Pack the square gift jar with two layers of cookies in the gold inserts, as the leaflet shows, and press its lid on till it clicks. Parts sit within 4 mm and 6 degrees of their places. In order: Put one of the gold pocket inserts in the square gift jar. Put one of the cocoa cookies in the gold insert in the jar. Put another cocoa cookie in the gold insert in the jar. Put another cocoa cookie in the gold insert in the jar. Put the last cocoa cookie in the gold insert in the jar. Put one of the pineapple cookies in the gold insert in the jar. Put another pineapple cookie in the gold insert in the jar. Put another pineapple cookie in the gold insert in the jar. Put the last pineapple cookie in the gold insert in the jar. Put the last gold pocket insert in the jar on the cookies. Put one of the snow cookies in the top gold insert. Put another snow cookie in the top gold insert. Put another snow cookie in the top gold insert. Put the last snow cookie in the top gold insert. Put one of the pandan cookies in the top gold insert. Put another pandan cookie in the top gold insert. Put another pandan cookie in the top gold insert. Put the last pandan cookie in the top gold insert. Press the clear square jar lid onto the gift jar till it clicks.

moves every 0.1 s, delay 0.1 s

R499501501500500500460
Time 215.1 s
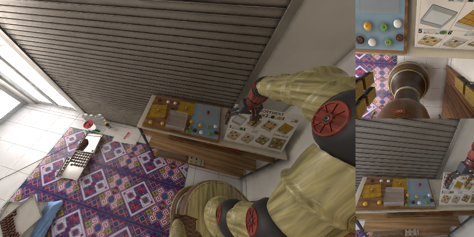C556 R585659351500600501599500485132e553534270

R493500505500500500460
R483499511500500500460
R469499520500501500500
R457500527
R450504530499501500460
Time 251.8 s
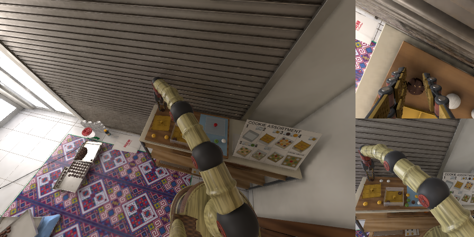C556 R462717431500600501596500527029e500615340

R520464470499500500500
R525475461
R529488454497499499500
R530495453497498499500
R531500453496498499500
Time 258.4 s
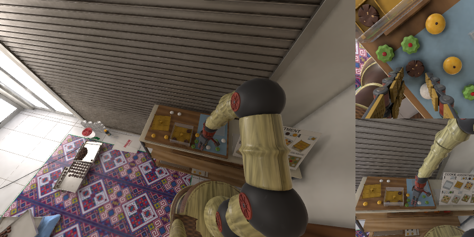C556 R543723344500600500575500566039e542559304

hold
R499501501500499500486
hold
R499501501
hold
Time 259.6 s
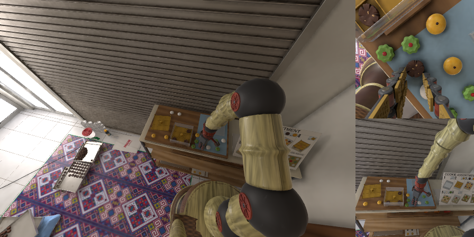C556 R543723344500600500574500567029e542560305

R497478503
R489464509
R480460516
R468465526500500500500
R459477533501500501500
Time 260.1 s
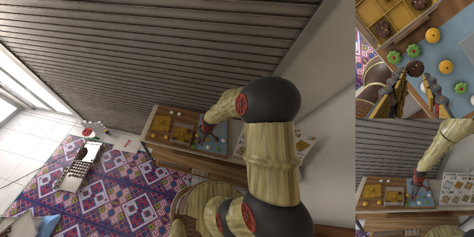C556 R538708348500600501574499567029e540552297

R454489537501500502500
R453495538502500503500
R452499538
R452501537502500502500
R453503536502500502500
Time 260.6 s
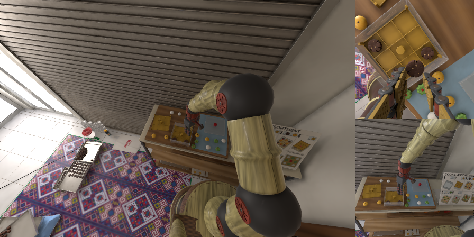C556 R513703367498600503574499567029e528555303

R457505533502500503500
R467510526
R479514518
R489512509
hold
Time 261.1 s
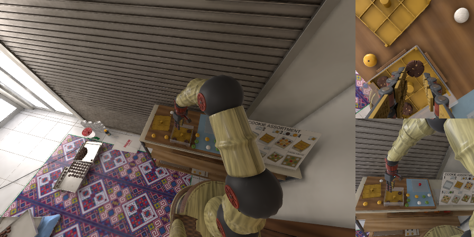C556 R499707377496600504574500567029e521562310

hold
hold
R499509502
R498517502
R499527501500501500500
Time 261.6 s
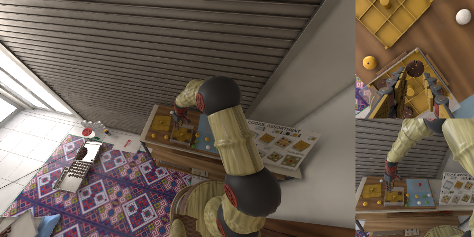C556 R499710378495600505574500567029e521564312

R499530501
R499528500501500500500
R499521500
R499512501
R499506501500500500510
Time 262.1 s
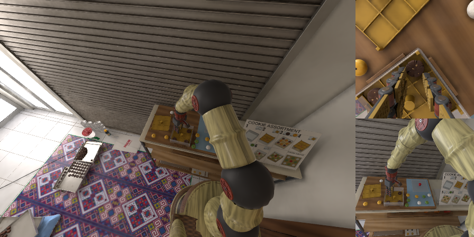C556 R499721377495600506575500567029e519570316

R499503502500500500505
hold
hold
hold
hold
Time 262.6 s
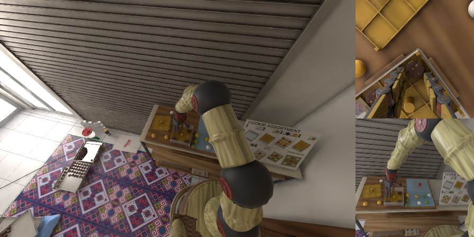C556 R499722377495600506575500567034e519571316

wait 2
R499490501
R499478501
R498465501
R496462499499499500500
R488469496499494499500
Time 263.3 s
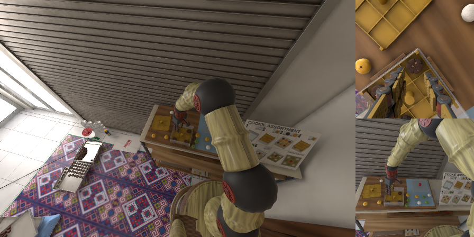C556 R498711377495600506575500567034e521563310

R480481491498488498505
R475493488498483498500
R473498488498481498500
R474501487498480498500
R474501487498480498500
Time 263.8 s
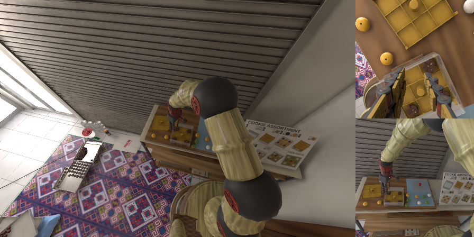C556 R489704372497600503559499581034e517560307

R475504487498480498500
R475508488499480498500
R478518490499484499500
R483527492499490499500
R490532495499496500500
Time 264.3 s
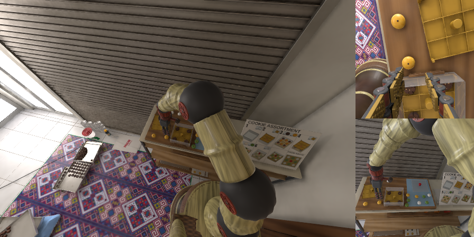C556 R477708365500600501527499596039e507564307

R495529499
R497517501
hold
R499501500
hold
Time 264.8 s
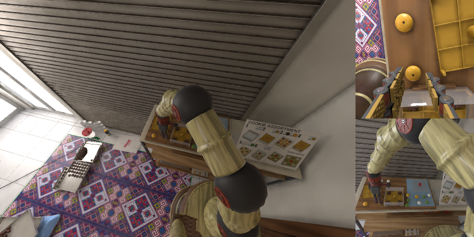C556 R475717364500600500525500597039e505569309

hold
hold
R499507501500499500500
R499512501
R499515500
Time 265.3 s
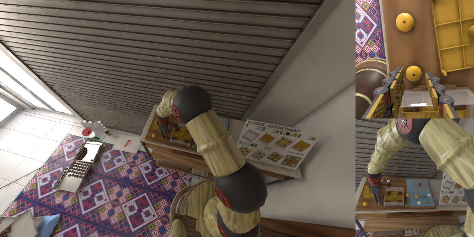C556 R475719364500600500524500597039e505570310

R498513501
R499509501
R499505501
Re502493503
R499502501
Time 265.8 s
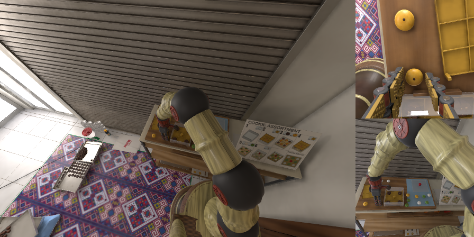C556 R475723363500600500524500597039e504572311

hold
R499501502500500500491
hold
hold
hold
hold
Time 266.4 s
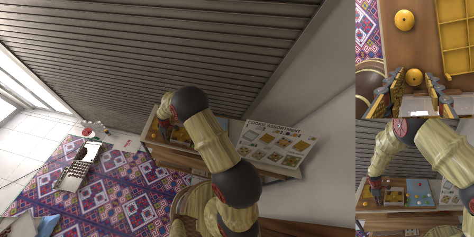C556 R475723363500600500524500597033e504572312

hold
R499502501
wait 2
R499493501
R499483501
R501468503
R505461503
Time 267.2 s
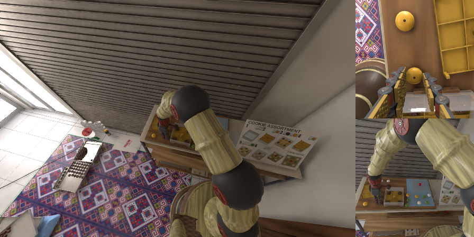C556 R475718363500600501524499597030e505567309

R513462507
R522472510
R533488513
R538500515
R531509512
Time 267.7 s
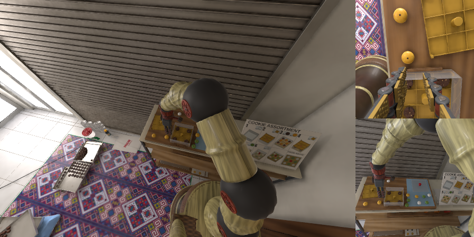C556 R486704368499600500524500597030e515560307

R518512508
R506510503
hold
R500501501
hold
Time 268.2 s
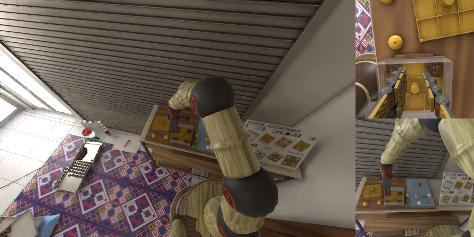C556 R493707370500600500524500597030e517561308

hold
hold
R494496500499500500509
R488491498
R474492493
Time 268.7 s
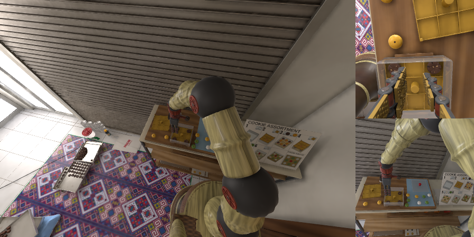C556 R492706369500600500524500597030e516560307

R463498489
R461503488500500499500
R468507491
R480520494
R490532497
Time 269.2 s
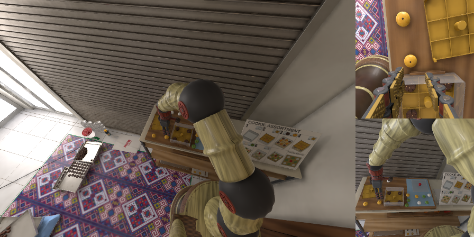C556 R476706364501600500524500597039e508562306

R497534500
R498527501
R499515501
hold
hold
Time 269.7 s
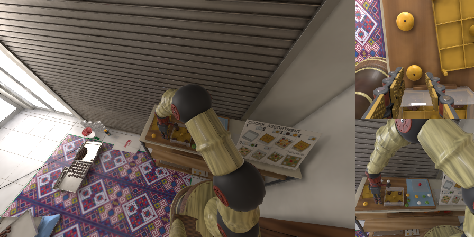C556 R475718363500600500524500597039e505569310

R498506502
R497512502
R497515502
R498513501
R499509501
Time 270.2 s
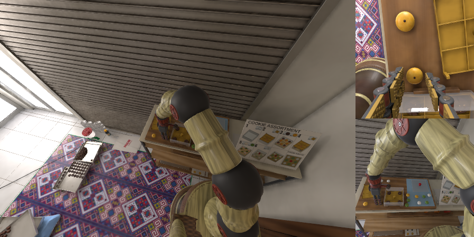C556 R474722364500600500524500597039e503572312

R499505501
R499503502
hold
R499502501500501500491
R499501501
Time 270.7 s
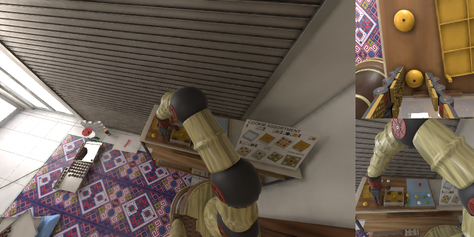C556 R474724364500600500524500597039e503573312

hold
hold
hold
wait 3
R499493501
R500483501
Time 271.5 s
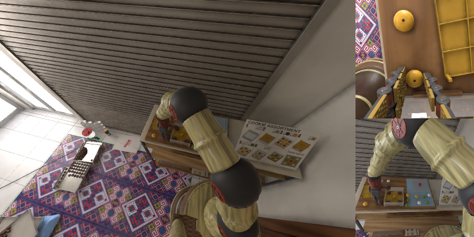C556 R474723363500600500525500597032e503572312

R501468503
R505461503
R513462507
R523471509
R533486513499500500500
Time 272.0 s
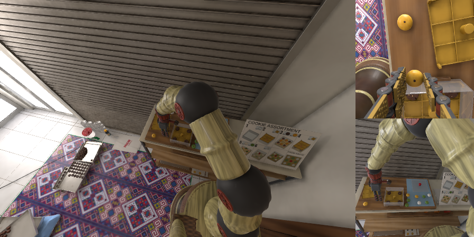C556 R478707365500600501525500597032e511561306

R537499514
R531509511
R519511508
R507508504
hold
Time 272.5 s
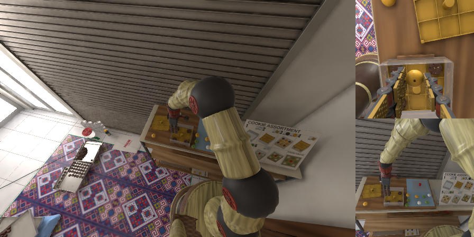C556 R492707369499600499525501597032e516561308

R499501502
hold
hold
hold
R499508501
